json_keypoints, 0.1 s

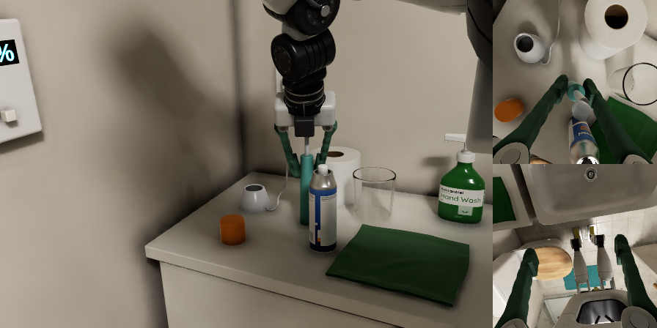R 429 62 391, 0 0 -100, 0 -100 0, 124. L 607 630 114, 40 15 -91, 34 -94 0, 24. Camera -144 325 408, 82 47 -33, 48 -87 -6
{"right": {"points": [428.9, 61.6, 511.2, 429.1, 133.5, 391.2, 429.1, -10.5, 391.2]}, "left": {"points": [559.4, 612.2, 223.0, 614.8, 609.2, 114.4, 599.8, 650.2, 114.4]}}

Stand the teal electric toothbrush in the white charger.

{"left": {"points": [560.4, 614.3, 232.1, 611.6, 622.4, 123.4, 604.7, 641.2, 123.4]}}
